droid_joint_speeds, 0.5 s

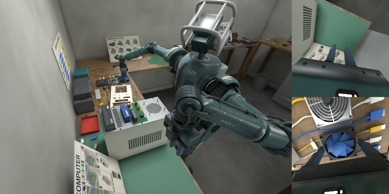R joints 77 86 -99 69 -82 69 -17, 345 -648 29, 0 0 -100, -4 -100 0, 109. L joints 126 71 -101 99 106 -111 39, 400 390 326, 0 0 -100, -14 99 0, 27. Torso joints 339. Base. Camera 607 616 759, -30 -74 -60, -93 36 2

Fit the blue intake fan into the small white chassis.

[0.00, 0.00, 0.00, 0.00, 0.00, 0.00, 0.00, 0.26, 0.00, 0.00, 0.00, 0.00, 0.00, 0.00, 0.00, 0.76, 0.000, 0.000, 0.000, 0.000]
